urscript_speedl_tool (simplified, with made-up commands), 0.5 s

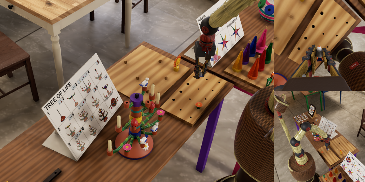R 359 1213 1420, 0 100 1, 100 0 6, 19. Base. Camera 1387, 3 69 72, 100 -4 0

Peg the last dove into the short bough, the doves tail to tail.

speedl(in_tool([-0.175, -0.129, -0.097, -0.01, -0.01, -1.03]), a=5)
rq_move(234)
set_base([0.000, 0.000, 0.000])
